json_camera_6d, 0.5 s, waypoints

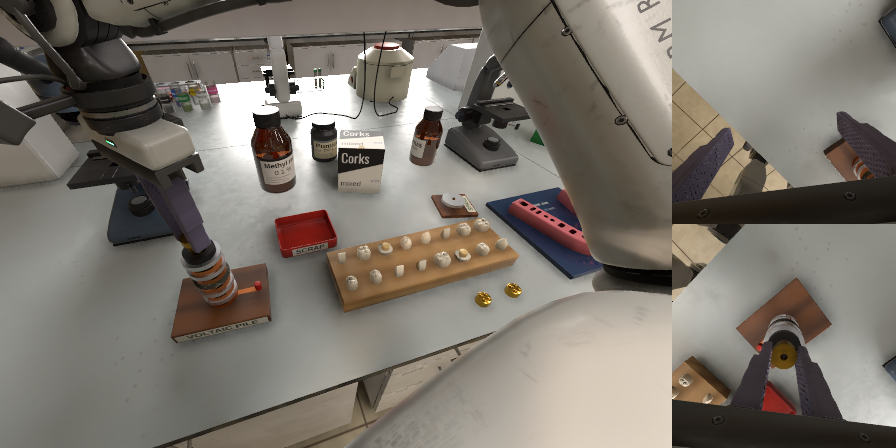R -208 17 374, 0 73 68, -84 -37 40, 29. L -449 60 260, 0 73 68, 27 -66 70, 128. Base. Head -32 43. Camera 451, 0 -73 -68
{"right": {"position": [-0.208, 0.017, 0.374], "rotation": [-0.544, 0.571, -0.615, -0.839, -0.372, 0.398], "gripper": 0.029}, "left": {"position": [-0.449, 0.060, 0.260], "rotation": [-0.962, -0.188, 0.200, 0.274, -0.656, 0.703], "gripper": 0.128}, "base": [0.000, 0.000, 0.000], "head": [-0.560, 0.749]}

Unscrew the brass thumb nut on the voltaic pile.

{"right": {"position": [-0.208, 0.018, 0.373], "rotation": [0.498, 0.591, -0.635, -0.867, 0.339, -0.365], "gripper": 0.019}, "left": {"position": [-0.449, 0.060, 0.260], "rotation": [-0.962, -0.188, 0.200, 0.274, -0.656, 0.703], "gripper": 0.128}, "base": [0.000, 0.000, 0.000], "head": [-0.560, 0.748]}
